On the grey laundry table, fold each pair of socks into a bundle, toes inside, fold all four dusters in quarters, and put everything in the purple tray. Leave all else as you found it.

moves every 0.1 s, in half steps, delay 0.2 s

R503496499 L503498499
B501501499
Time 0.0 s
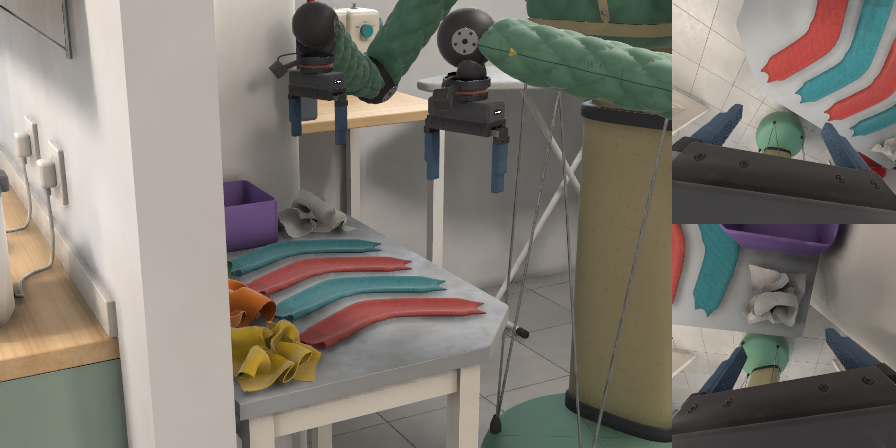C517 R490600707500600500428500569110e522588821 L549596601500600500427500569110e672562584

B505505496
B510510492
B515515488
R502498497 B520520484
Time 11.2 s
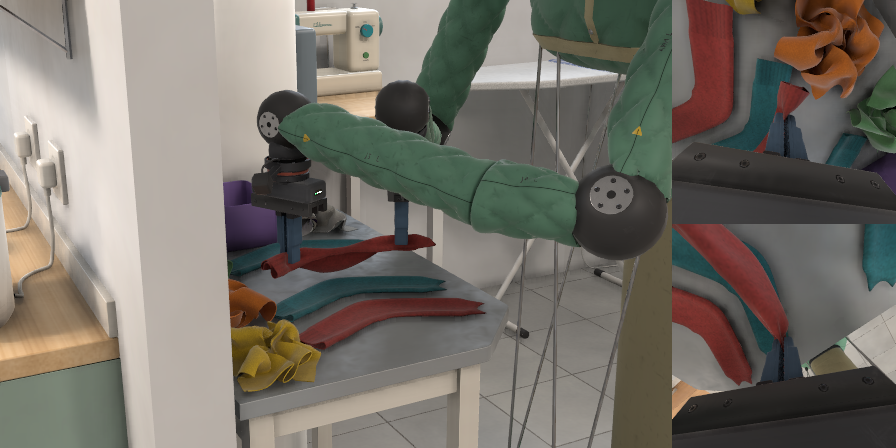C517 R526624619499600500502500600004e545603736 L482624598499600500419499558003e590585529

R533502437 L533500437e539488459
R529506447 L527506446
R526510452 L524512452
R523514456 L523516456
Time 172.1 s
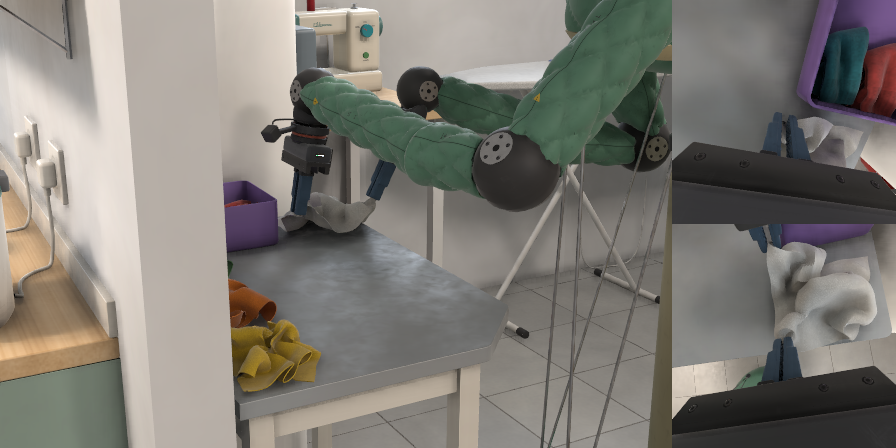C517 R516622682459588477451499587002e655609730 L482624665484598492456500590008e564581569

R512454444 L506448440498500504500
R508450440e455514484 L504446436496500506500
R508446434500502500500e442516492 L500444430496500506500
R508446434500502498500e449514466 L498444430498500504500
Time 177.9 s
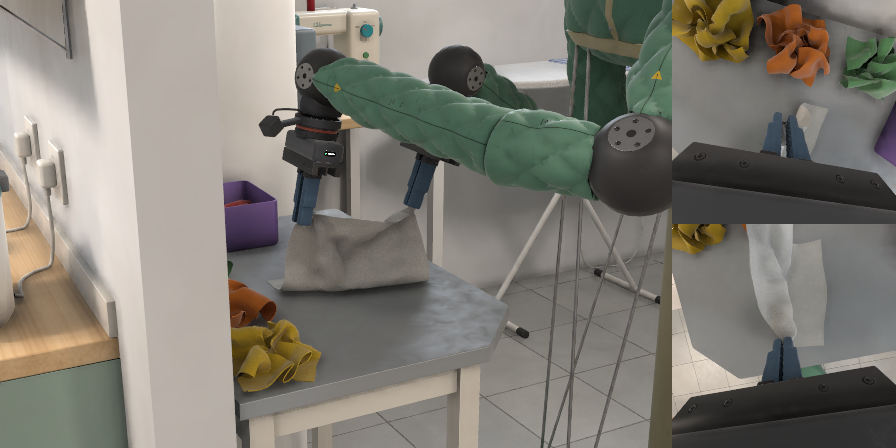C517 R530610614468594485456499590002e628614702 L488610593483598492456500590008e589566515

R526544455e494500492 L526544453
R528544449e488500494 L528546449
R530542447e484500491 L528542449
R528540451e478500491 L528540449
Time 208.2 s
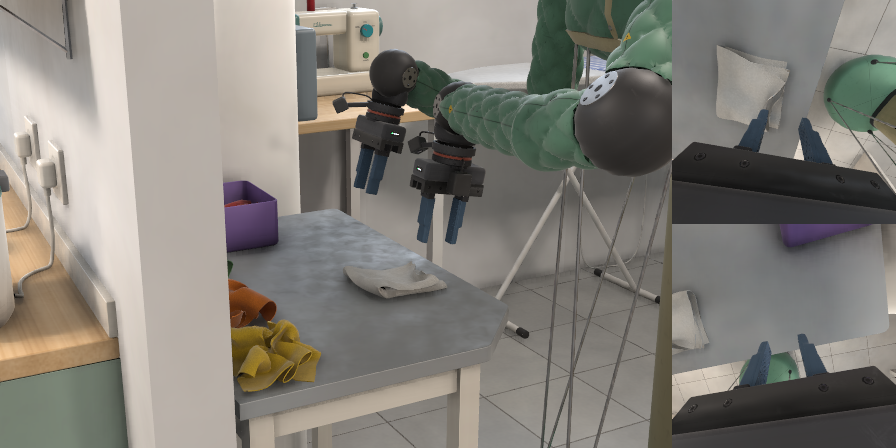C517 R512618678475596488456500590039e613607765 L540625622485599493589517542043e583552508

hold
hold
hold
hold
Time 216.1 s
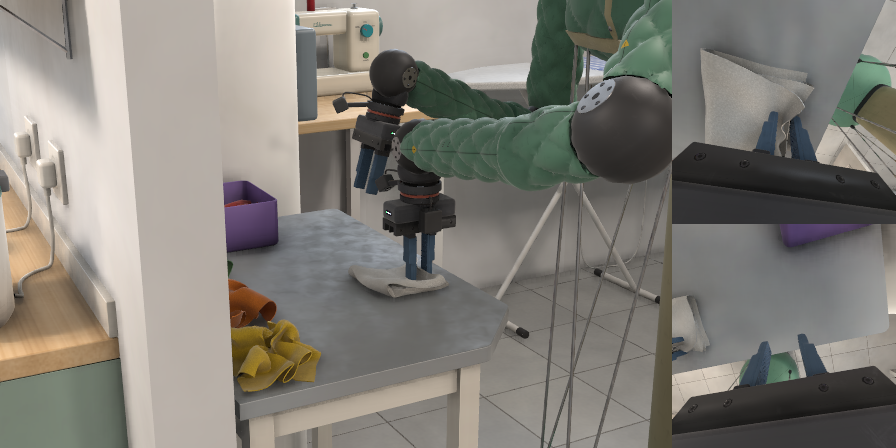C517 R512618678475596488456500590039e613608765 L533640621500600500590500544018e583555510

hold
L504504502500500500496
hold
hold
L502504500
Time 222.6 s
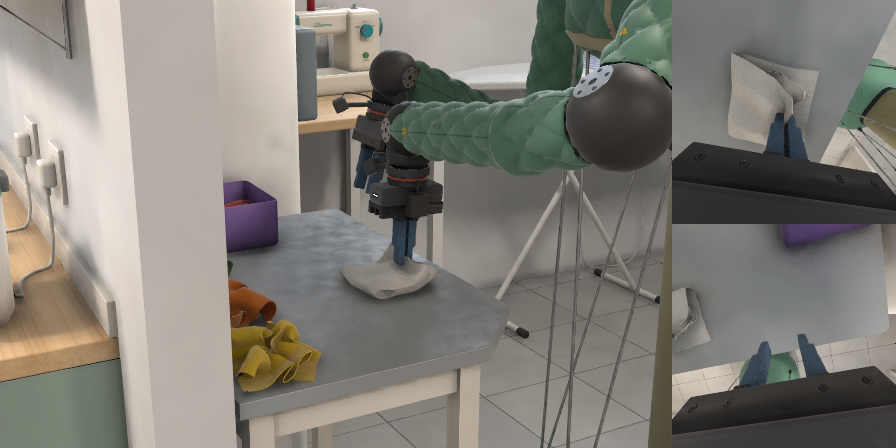C517 R512618678475596488456500590039e613608765 L526631618494600498590506544003e581551508

L462440495494500510500e474470499
L460436499494500512500e470468503
L462438501494500512500e470470503
L466442501496500510500
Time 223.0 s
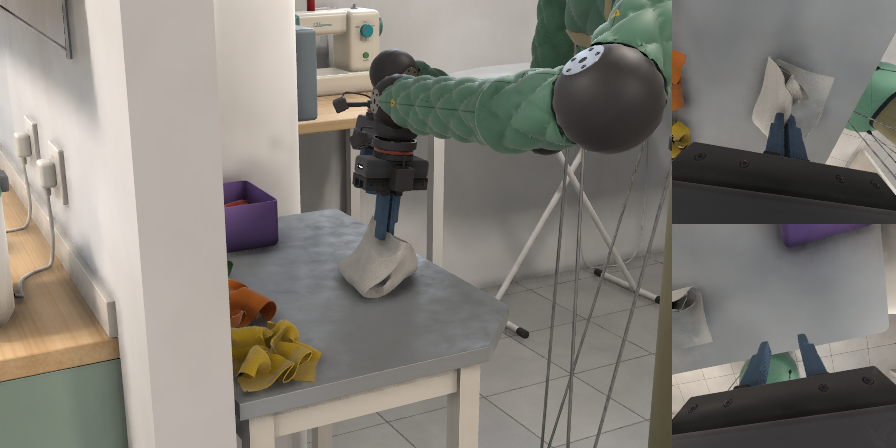C517 R512618677475596488456500590039e613608765 L518620616488599494589514544003e577546507

L470448501496498510500
L478460501496498510500
L490478500496500508500
L498490500
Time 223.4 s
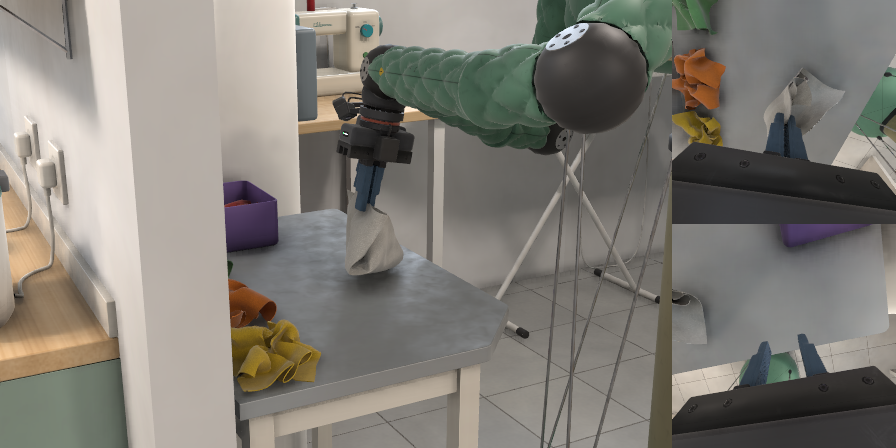C517 R512618678475596488456500590039e614608765 L511610616481598491588521544003e572540507

hold
hold
hold
hold
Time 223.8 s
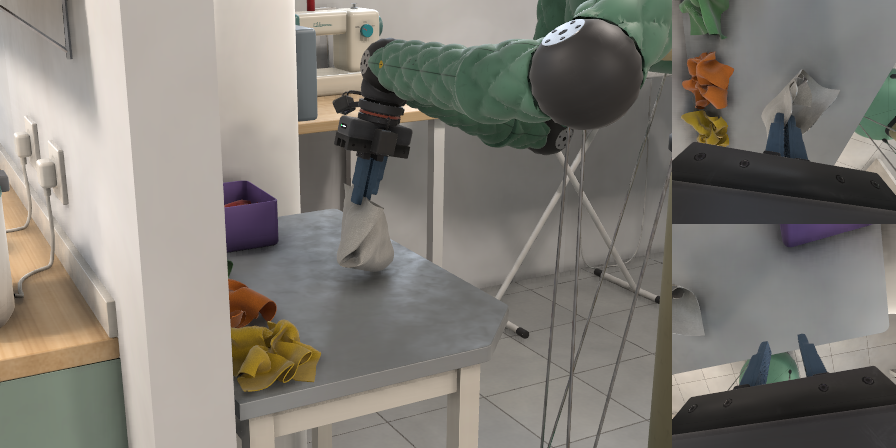C517 R512618678475596488456500590039e614608765 L509607616478597489587524543003e571539508

hold
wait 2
L502500500
L504508496
L504516490
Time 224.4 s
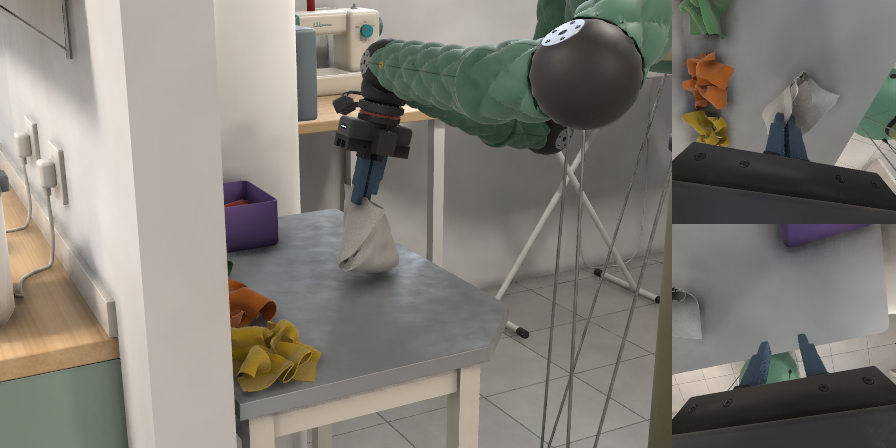C517 R512618678475596488456500590039e614608765 L509607616478597489587524543003e571539508

L506524486
L507528484
L506530486
L508528488500500502500
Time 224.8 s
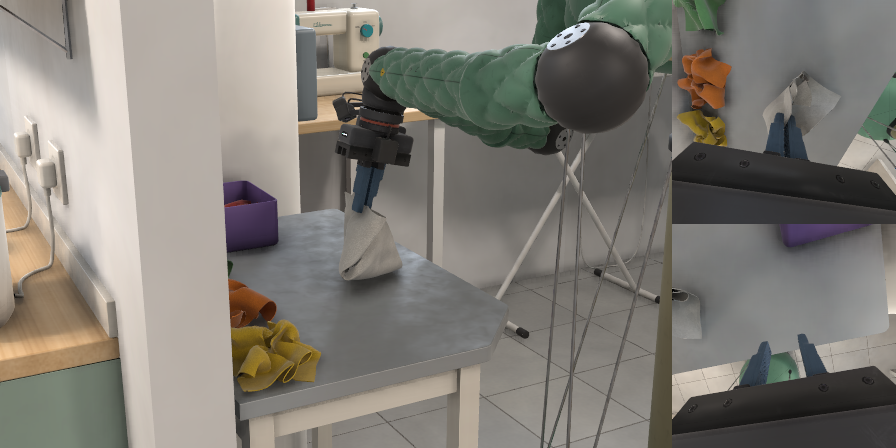C517 R512618678475596488456500590039e614608765 L510611614478597489587524543003e573541507

L512528492498500506500
L518530497496500510500
L524528503494500512500
L530526507494500512500e506516506
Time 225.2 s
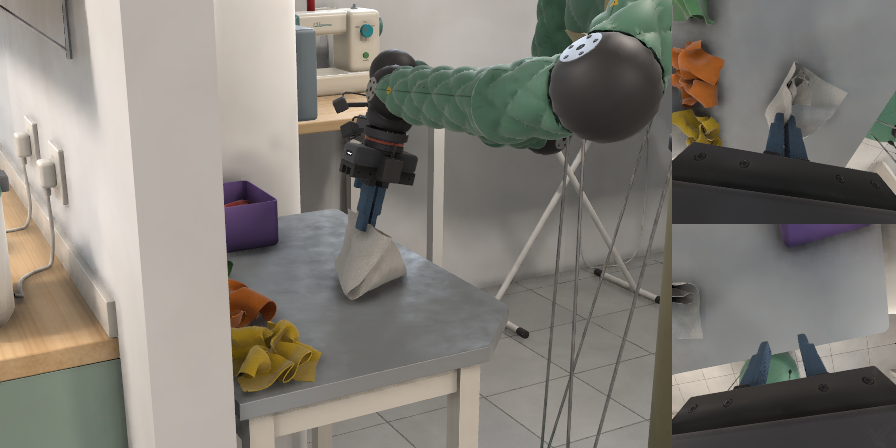C517 R512618678475596488456500590039e614608765 L512618612477597489587526543003e577543506

L534526511494500512500
L534528511494500512500
L532530511494500512500
L532530511496500512500
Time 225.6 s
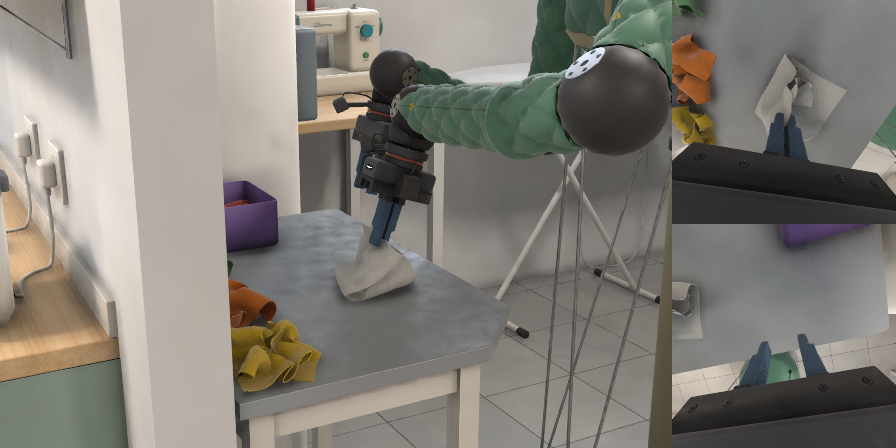C517 R512618678475596488456500590039e614608765 L517624613469594485584535542003e579547507

L534530511496500512500
L532530511494500512500
L526526511494500512500
L520518511494500510500
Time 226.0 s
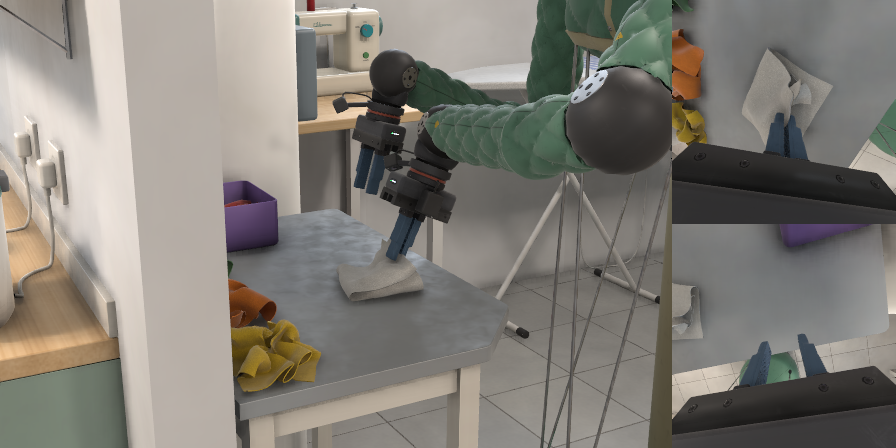C517 R512618678475596488456500590039e613608765 L524631615461590481581543540003e582553509

L512508506496500506500
L506502502
hold
hold
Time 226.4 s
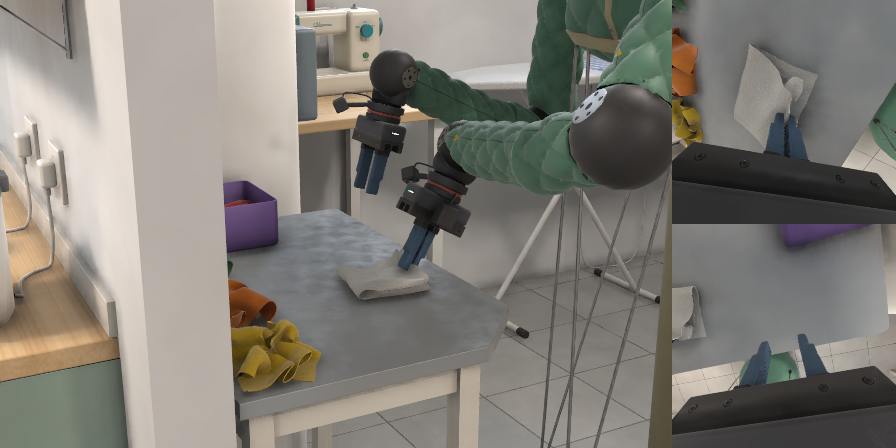C517 R512618678475596488456500590039e613608765 L528635617456587478578550538003e583558512

L502500500500500502510
L502502500500500500515
L504502500
L506502502
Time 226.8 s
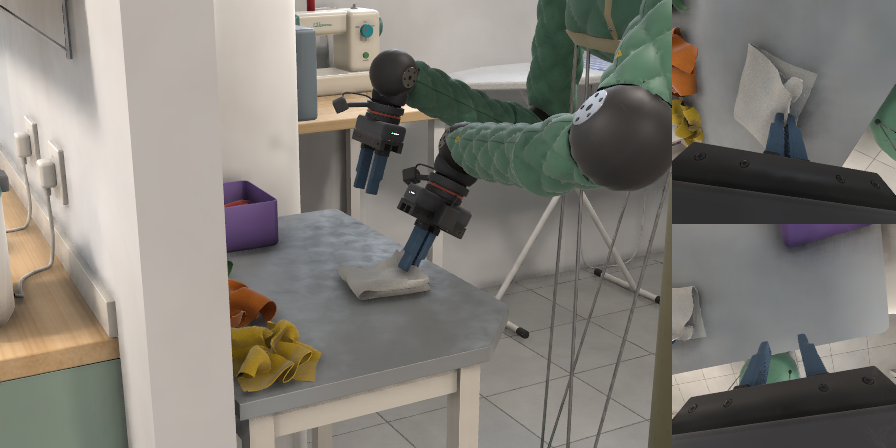C517 R512618678475596488456500590039e613608765 L528636617455586478577550538012e584558512

L514500506e498500502
L522498511e498502504
L530496513e502506504
L535498515e506512506
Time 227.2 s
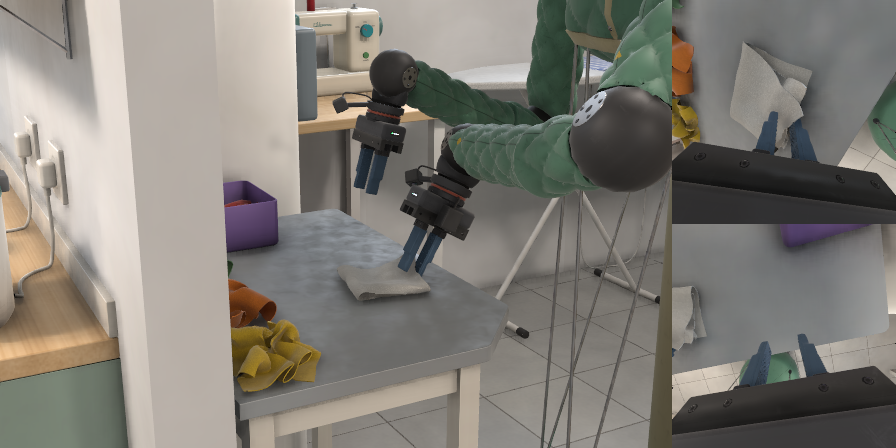C517 R512618678475596488456500590039e613608765 L530636618455587478578550538018e584558512

L531496515e504510504
L524496511502500500506
L514486506504500492500
L508476502507500484506
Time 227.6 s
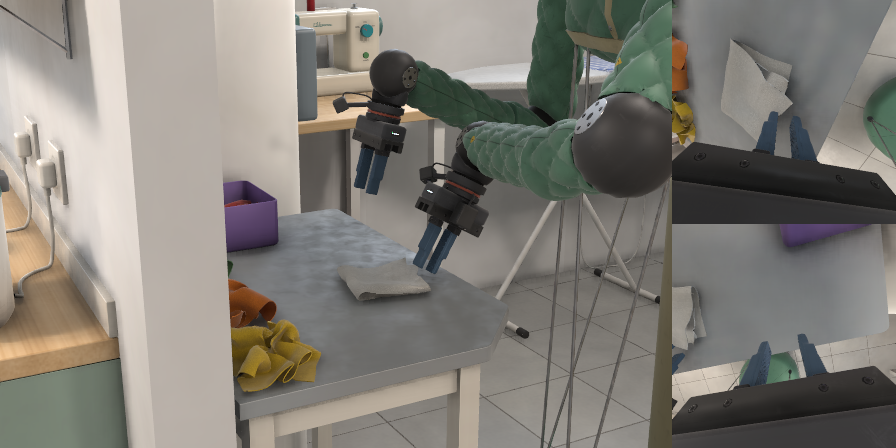C517 R512618678475596488456500590039e614607765 L536636621455587478578550539018e585560513

L504462502509500480500
L502458502511500480504
L502460504511500480500
L500470504511500482500
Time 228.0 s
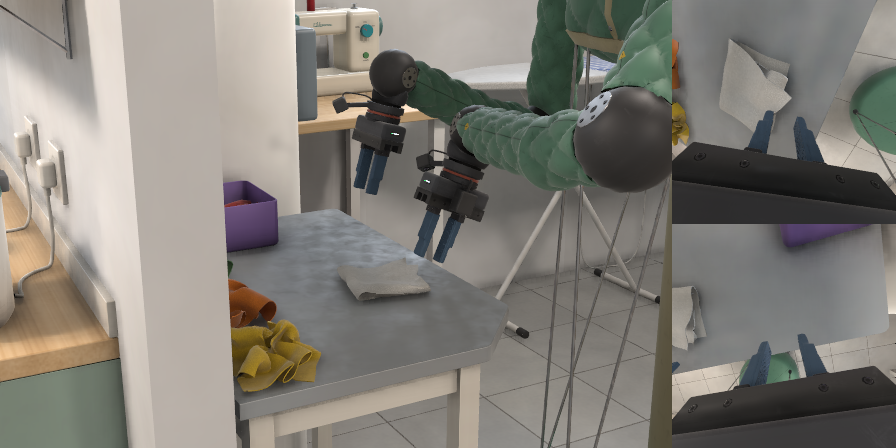C517 R512618678475596488456500590039e613608765 L537632621464591482582541541030e585558511

L490482498509498484500e490480492
L478496493507494484504e488484494
L462502487508492486500e490486496
L449502482508492488500
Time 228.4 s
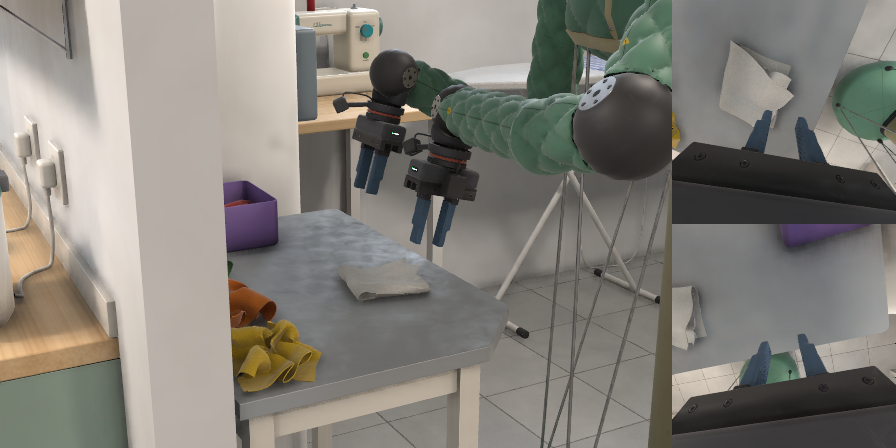C517 R512618678475596488456500590039e613608765 L536626621478597489586525544038e583554509

L439502478506492488500
L433504476506492486504
L433504476508494488500
L437502476508494488500
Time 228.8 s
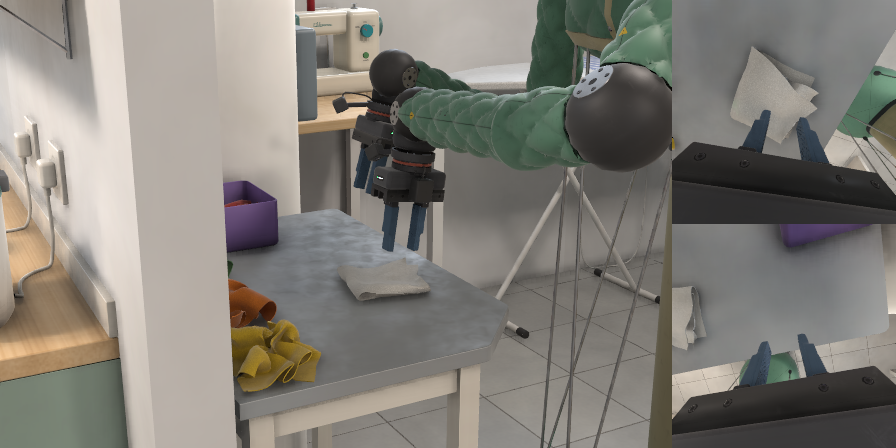C517 R512618677475596488456500590039e613608765 L524627617488599493585514550042e581551508

L447500480508492488500
L462500487506492488500
L480500493
L496498498502500498503
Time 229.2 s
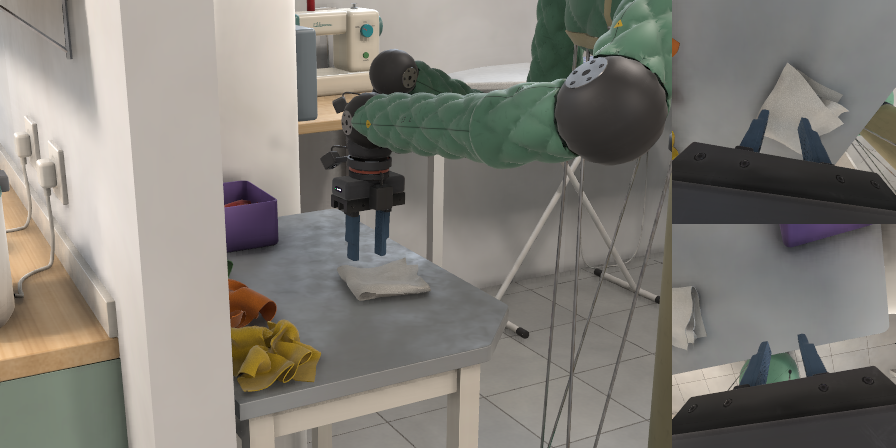C517 R512618677475596488456500590039e613608765 L511628613498600499583502556042e579549509

L502496500
hold
hold
hold
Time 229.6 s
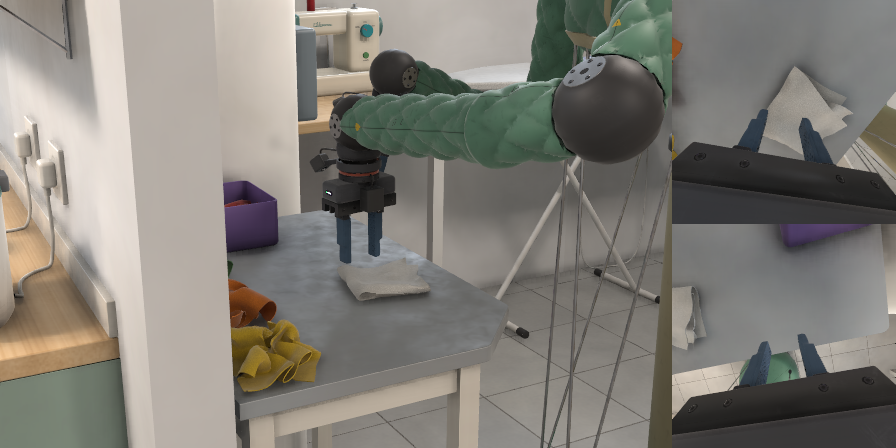C517 R512618678475596488456500590039e614608765 L509628612500600501583499556045e578549509

R509502482498500504500 L498498500500504500500e490492502
R517506461498500506500 L496496498500510498500
R526508445498500506500 L496494496502514496500
R528508437496500508503 L496496496502514496500
R530510431496500508500 L492494496502512498500
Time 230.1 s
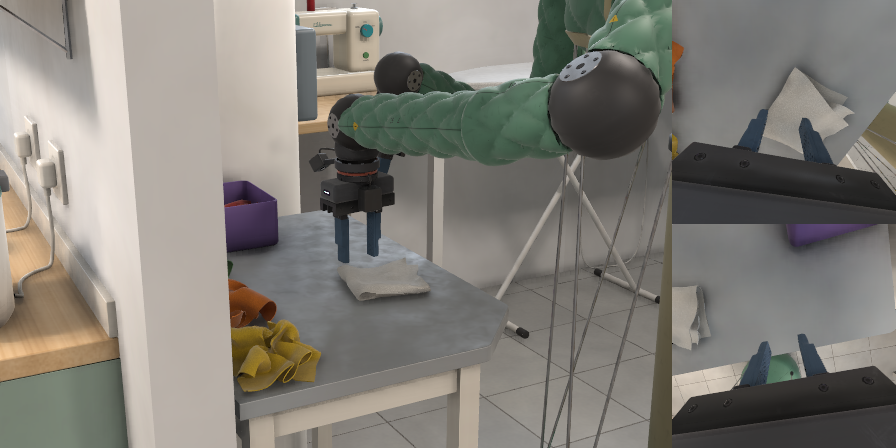C517 R514619674473596487456500590039e615608763 L508628612501600500585499553045e577548509

R532510429496500506504 L492494498502512498500
R533512425496500506500 L494494498502514496500
R531512427496500508500 L494496498500514496500
R528514431498500508500 L496496498500512496500
